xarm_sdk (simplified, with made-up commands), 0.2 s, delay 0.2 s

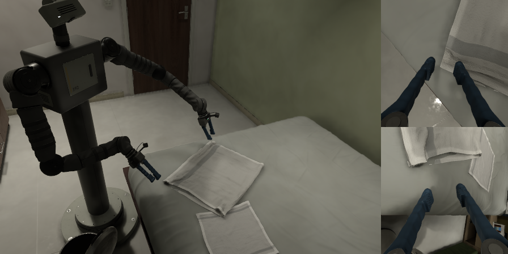R 489 19 675, 75 9 -66, 66 -11 74, 49. L 574 559 647, 33 16 -93, 7 -99 -15, 39. Camera 1096 -800 1717, -37 73 -57, 88 47 4
right.set_servo_cartesian([488.9, 18.5, 674.7, 131.6, -8.0, 89.7])
right.set_gripper_position(333)
left.set_servo_cartesian([574.0, 559.1, 647.3, -170.8, -19.9, 0.6])
left.set_gripper_position(269)

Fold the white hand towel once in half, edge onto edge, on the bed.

right.set_servo_cartesian([475.0, -27.3, 695.3, 131.5, -8.0, 89.6])
right.set_gripper_position(343)
left.set_servo_cartesian([585.1, 561.2, 642.8, -182.3, -21.6, 33.7])
left.set_gripper_position(340)
